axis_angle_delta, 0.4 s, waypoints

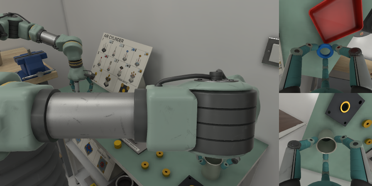R 546 -408 68, -1 0 -100, 5 100 0, 52, tips 0 -31 146, 31 18 147, -30 18 147. L 477 254 64, 0 0 -100, -70 -72 0, 45, tips 0 28 146, 26 -15 146, -28 -17 146. Base. Camera 81 -571 566, 60 63 -50, 71 -70 -3

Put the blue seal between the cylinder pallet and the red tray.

right position: 0.0 -0.1 0.0; rotation: -0.96 -0.28 0.04 0.1; gripper: 3.7; thumb: 0.0 0.6 -0.2; index: -1.5 -0.6 -0.4; middle: 1.5 -0.5 -0.5
left position: -2.9 -17.2 -0.4; rotation: -0.02 0.00 1.00 23.3; gripper: 3.0; thumb: 0.0 -0.5 -0.1; index: -0.7 0.3 -0.2; middle: 0.7 0.4 -0.2
base: 0.0 0.0 0.0
